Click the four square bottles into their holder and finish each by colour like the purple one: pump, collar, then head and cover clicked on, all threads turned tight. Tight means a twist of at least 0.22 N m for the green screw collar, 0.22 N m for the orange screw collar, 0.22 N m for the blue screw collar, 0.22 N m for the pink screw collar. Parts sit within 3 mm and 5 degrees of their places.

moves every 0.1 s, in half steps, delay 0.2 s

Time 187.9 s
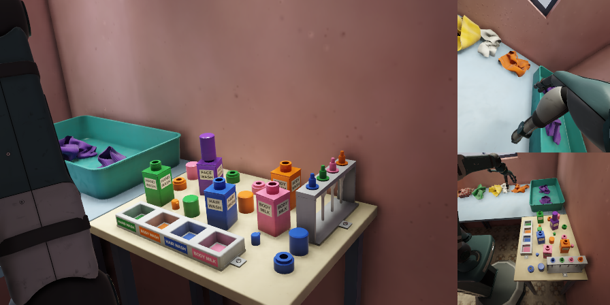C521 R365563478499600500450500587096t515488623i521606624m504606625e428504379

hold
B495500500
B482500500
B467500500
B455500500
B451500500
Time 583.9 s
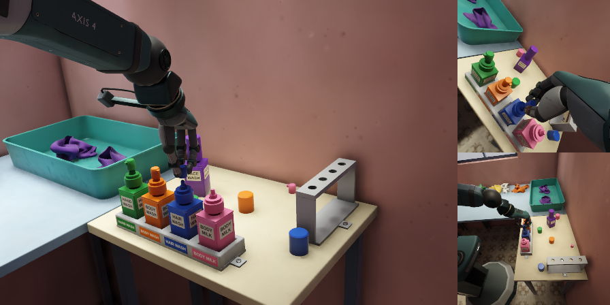C521 R471577436495600492540510591008t515536624i524558625m505560625e434495334

R497512501500490496500
R500510500
R500506500500500500500
R498506499
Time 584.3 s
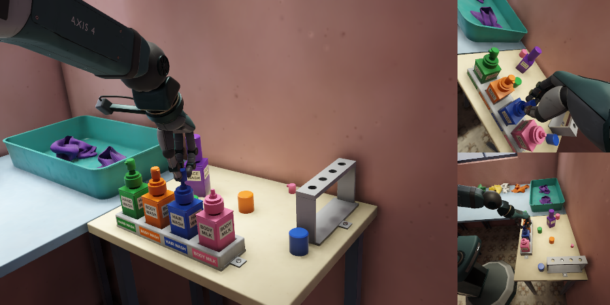C521 R470579436499600492534508594008t515536624i524558625m505560625e434495334

R500508500
R500510500
R500512500
R498512499
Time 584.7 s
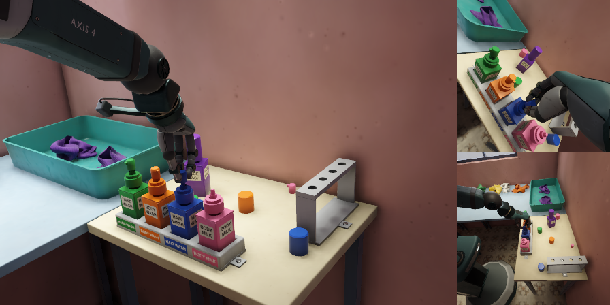C521 R470580436499600492534508594008t515536624i524557625m505560625e434495334

R499514497
R500514500
R500516500
R498516499i498491497
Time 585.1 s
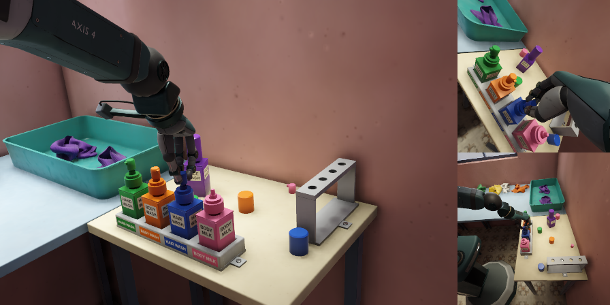C521 R470580436499600492534507594008t514536623i524557624m505560625e434495334

R499516497
hold
hold
R498508499
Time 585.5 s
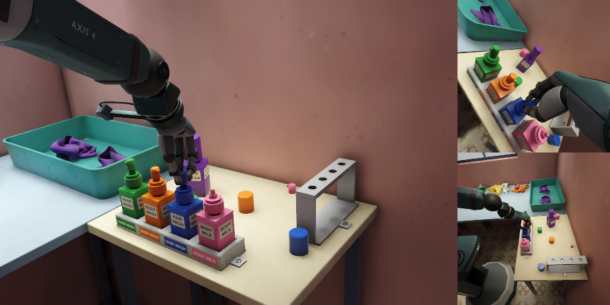C521 R470581436499600493534507594008t515536623i524556624m505560625e434495335

R498502499
R500502500
R500502500
hold
hold
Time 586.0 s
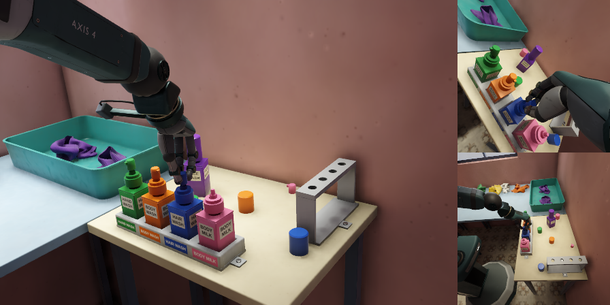C521 R470580436499600492534508594008t515536623i524557625m505560625e434496334

Rt501510497i499495498m500493497
Rt500499500i500499500m500499500
Rt500498500i500502500m500502500
Rt500497500i500504500m500505500
Rt500493500i500510500m500508500
Rt500492500i500511500m501508500
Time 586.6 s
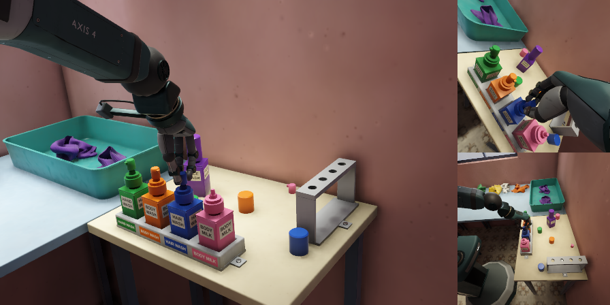C521 R470580436499600492534508594010t515534624i525557625m505561625e434495334

Rt501495500i499507500m501504500
Rm501500500
R502484501i500500501
R505458503501498498500
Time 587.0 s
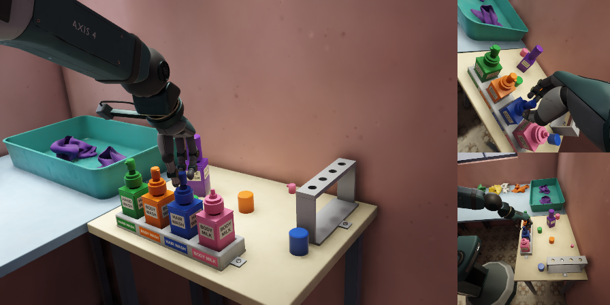C521 R470581436499600492534508594028t515526624i524568625m506569625e434495335

R516446513503496495500i500499500
R534456529504494491500
R553484544506492487500
R565518554506490483500
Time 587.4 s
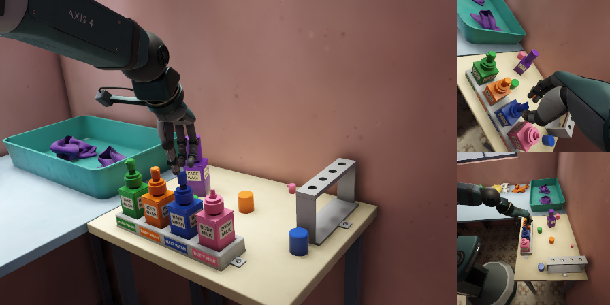C521 R472573437501600493533506594027t515526624i524568626m506568625e433495333

R569540559509488479500
R569550559509488479500
R568552556507488478500
R568552556508486477500
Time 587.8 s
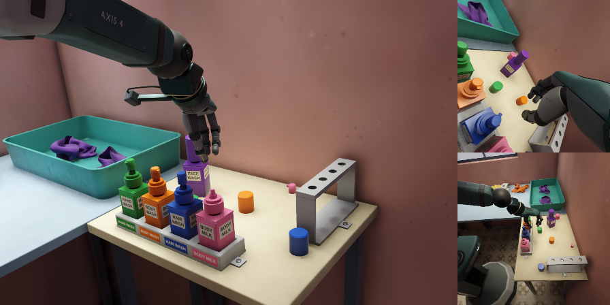C521 R485575449513599498526499597027t515526624i524568625m506568625e439498344

R570554557508488477500
R569554559507488478500
R567554558506488475500
R568554556506488475500
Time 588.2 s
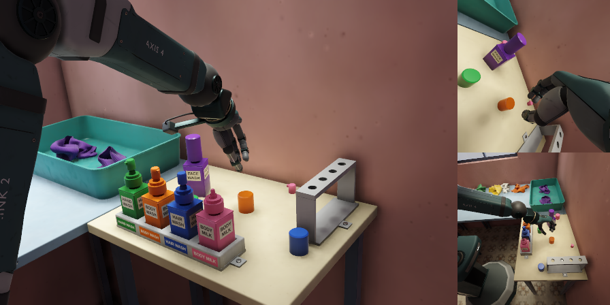C521 R501586461529596505516491598027t515526624i524568625m506568625e447504358

R568554556506488475500
R566554557504488476500
R558552550504490479500
R549548541505492482500
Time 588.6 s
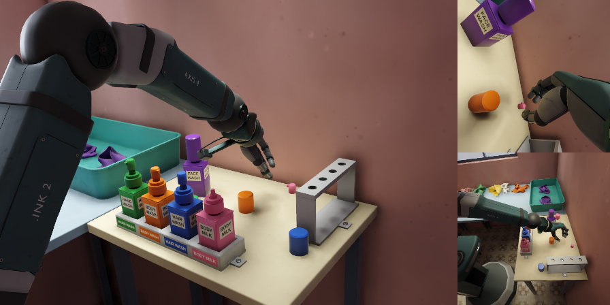C521 R514596473542590510507486599027t515526624i524568625m506568625e456514371

R535538530504494486500
R518526516503496492500
R506514506500498496500
R502506501
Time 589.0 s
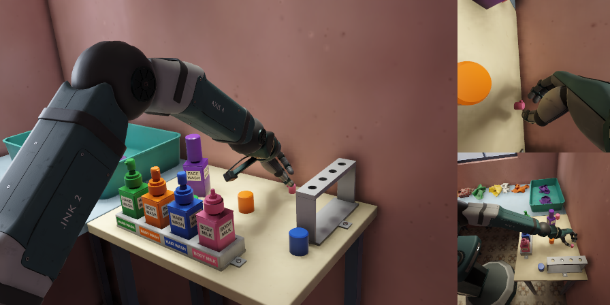C521 R527607483554583515498484599027t515526624i524568625m506568625e463525380

hold
R500500500
R500500500
hold
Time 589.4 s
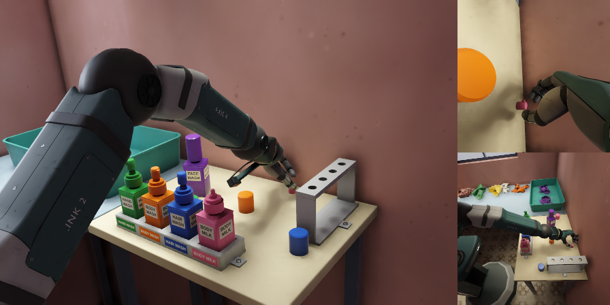C521 R528609485556581516496483599027t515526624i524568625m506568625e464526381

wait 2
R500518500
R501534498
R501526498
R498510499
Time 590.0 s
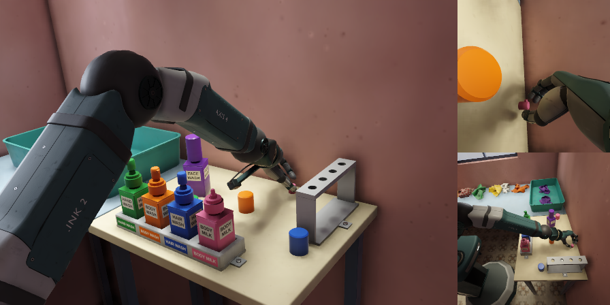C521 R528612484556581516496483599027t515526624i524568625m506568625e464527382

Rt501499501
hold
R500502500t501503501i500496500m500495500
Rt501504500
Rt501505500i500496500m500495500
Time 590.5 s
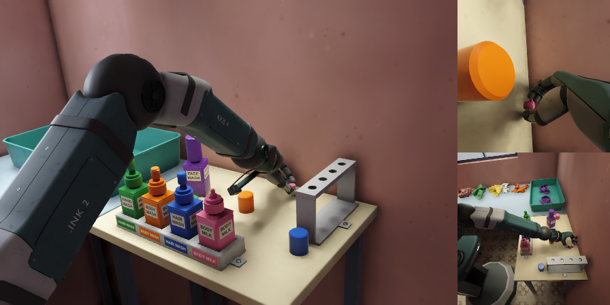C521 R528614484556581516496483599026t514527624i524568625m506568625e464528383

Rt501505500i500496500m500495500
Ri500496500m500495500
Rt501504500i500495500m500494500
Rt501499500i500495500m500500499
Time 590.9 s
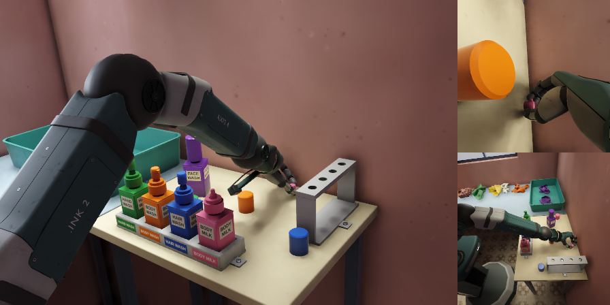C521 R528614484556581516496483599017t514531624i524563625m506562626e464528383

Ri500494500
Ri500494499m500501499
R500504500500500500500i500493499
Rt501508498i499496498m500498499
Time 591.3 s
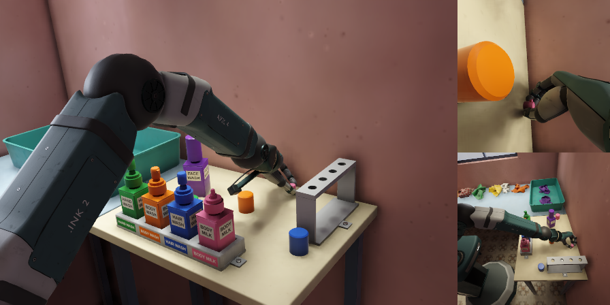C521 R528614484556581516496483598015t514530625i524559626m506561625e464528383

Rt502517495i498493497m500494497
Rt503525492i497489496m499490496
R501504498t503524491i498488495m499490496
Ri498487495
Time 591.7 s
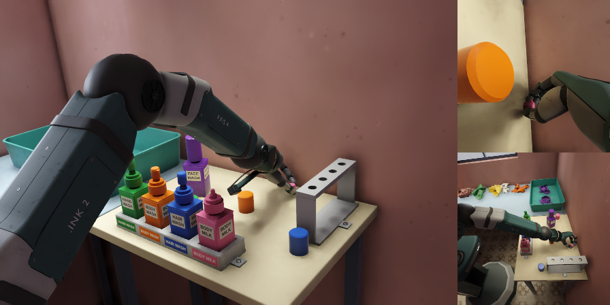C521 R528614485556581516496483598013t514531624i524557626m506560625e464528383

hold
Rt504522492
hold
hold
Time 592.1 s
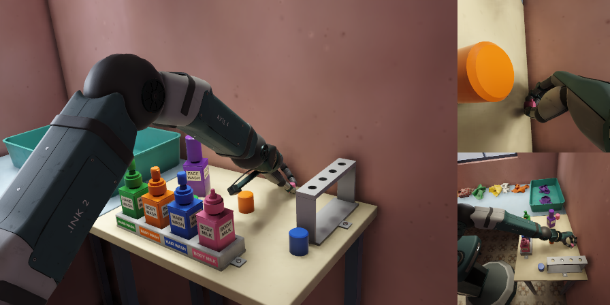C521 R528614485557581516496483598009t514534624i525557625m506559624e464528383

hold
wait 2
R499500497
R497474493
R491446485499500502500
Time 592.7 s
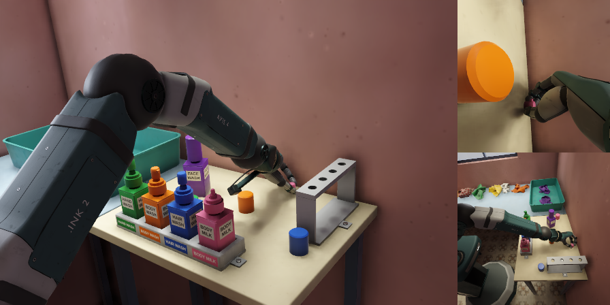C521 R528614485557581516496483598009t514534624i525557625m506559624e464528383

R477430466t503515495i497491497m500493497
R463430450498500503500
R454438435497502505500t503516494
R448446426497502508500t503519494i498489496m500492497
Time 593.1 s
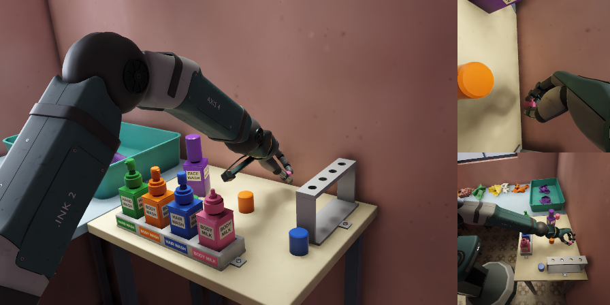C521 R524602479556581516497483599010t514533624i524557626m506559624e461521377

R444454421496502507500t503521492i497487495m500491496
R442456417496502507500t503522492
R443458415496502507500
R442458417496502507500
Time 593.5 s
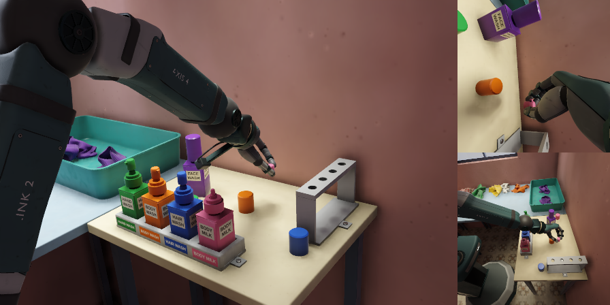C521 R513591463552584514498485599010t514533624i524557626m506559624e452507363

R442458417496502507500
R442458417496502507500
R443458418496500507500
R445462419496500507500
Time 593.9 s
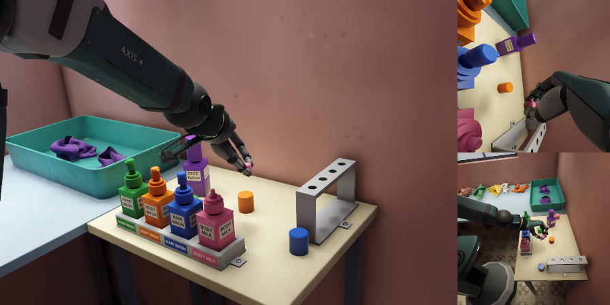C521 R501583447549586512500486599010t514533624i523557626m506559624e441498344

R448476426496500507500
R454490435496500507500
R471504460
R488512482
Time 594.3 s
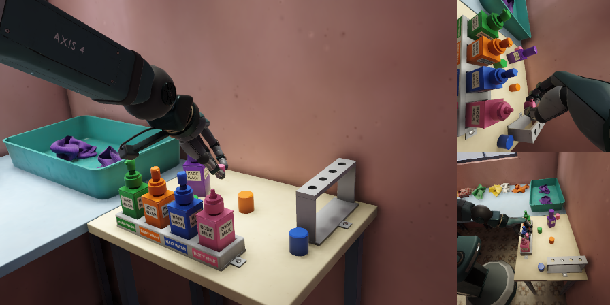C521 R487576428545589510500489599010t514533624i523557626m506559624e430495325

R498512496t504519493i498489495m499492496
Rt503515495i499491496m499494497
Rt503516495i499491497
R500500500m500494498
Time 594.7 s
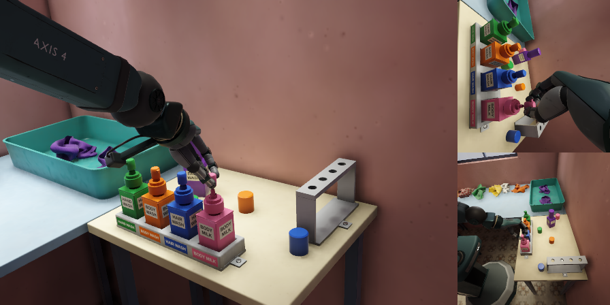C521 R485577424544589509501490599010t514533624i523557625m506559624e427495320

hold
hold
hold
hold
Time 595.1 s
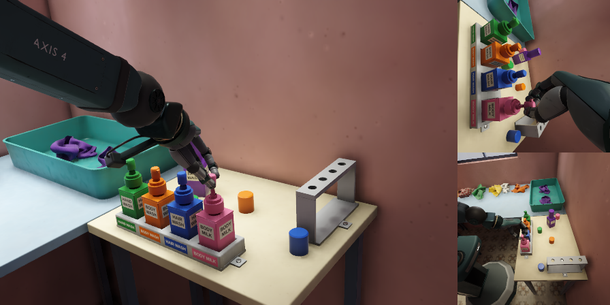C521 R485577424544589509501490600010t514533624i524557626m506559625e427495320

hold
R500506500503496492500
R500512500504490486500
R500512500
R500508500502498497500
R500506500
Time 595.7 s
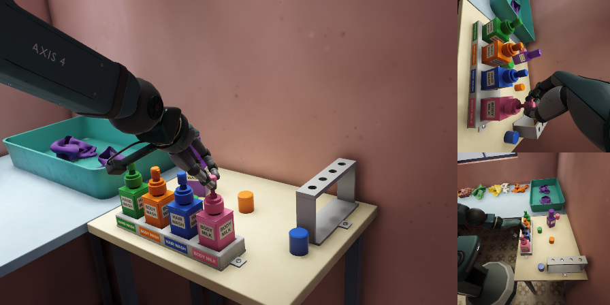C521 R485578424547588511498489599010t514533624i524557626m506559625e427495319

R498506499
R498508499
R501508498t503517495m500493497
R501510498t504519493i497490496m500492496
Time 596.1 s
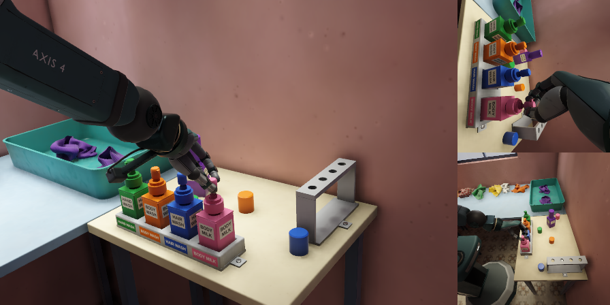C521 R485580424549586513496488599010t514533624i524557626m506559625e427495320

R500510500t504521492i497489495m500490495
R500510500t504522491i497488495
R500512500t505522492
R501512498
